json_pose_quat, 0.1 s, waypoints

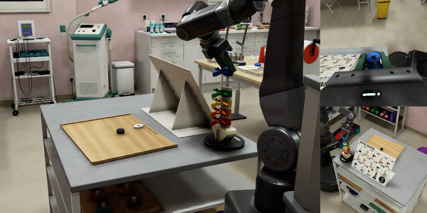R 460 54 286, 20 -55 -81, -94 -34 0, 41. Base. Camera -787 415 528, 95 -9 -29, -10 -100 0
{"arm": {"position": [0.460, 0.054, 0.286], "rotation": [0.177, 0.777, -0.548, 0.253], "gripper": 0.041}, "base": [0.000, 0.000, 0.000]}

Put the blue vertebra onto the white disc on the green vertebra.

{"arm": {"position": [0.460, 0.054, 0.282], "gripper": 0.031}, "base": [0.000, 0.000, -0.001]}
